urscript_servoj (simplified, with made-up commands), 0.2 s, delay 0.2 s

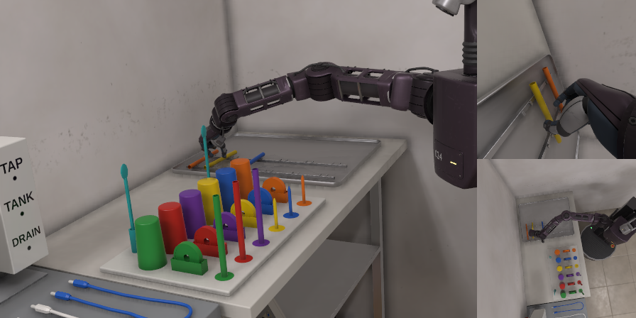R joints 99 60 -115 58 56 -66 40, 525 -589 41, -32 -39 -86, 78 -63 0, 18, tips 13 18 104, 13 60 106, 6 37 62, -9 34 55, -18 33 50. Torso joints 523. Base. Camera 765 1157 555, -16 -94 -29, -98 20 -9
servoj([1.7342, 1.0553, -2.0089, 1.0181, 0.9747, -1.1580, 0.6898])
rq_move(198)
set_thumb([0.013, 0.018, 0.104])
set_index([0.013, 0.060, 0.106])
set_middle([0.006, 0.037, 0.062])
set_ring([-0.009, 0.034, 0.055])
set_little([-0.018, 0.033, 0.050])
set_torso([0.523])
set_base([0.000, 0.000, 0.0000])

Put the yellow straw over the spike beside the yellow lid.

servoj([1.7146, 1.0361, -2.0080, 0.9800, 0.9759, -1.1597, 0.7135])
rq_move(214)
set_thumb([0.013, 0.022, 0.105])
set_index([0.013, 0.054, 0.106])
set_middle([0.006, 0.037, 0.061])
set_little([-0.017, 0.033, 0.049])
